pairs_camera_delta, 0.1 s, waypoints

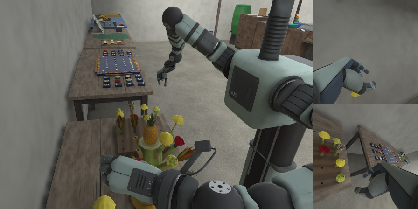R 35 -124 1333, 6 89 45, -71 -28 65, 20, tips 13 17 105, 13 61 106, 5 37 62, -9 34 55. L -79 112 421, -49 9 87, 83 36 43, 16, tips 13 -19 104, 13 -59 105, 6 -36 62, -9 -33 55. Base. Camera 1513, 3 -88 -47

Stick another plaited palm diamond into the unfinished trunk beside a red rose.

R: position x=-1 y=+39 z=+33 rotation rx=-0.6 ry=+6.5 rz=+11.4 grip=+1 thumb thumb_x=+0 thumb_y=-1 thumb_z=+0 index index_x=-1 index_y=-1 index_z=+0 middle middle_x=+0 middle_y=+0 middle_z=+0 ring ring_x=+0 ring_y=+0 ring_z=+1 | L: position x=+1 y=-1 z=+0 rotation rx=-0.1 ry=+0.7 rz=-0.6 grip=-1 thumb thumb_x=+0 thumb_y=+0 thumb_z=+0 index index_x=+0 index_y=-1 index_z=+0 middle middle_x=+0 middle_y=+0 middle_z=+0 ring ring_x=+0 ring_y=+0 ring_z=-1
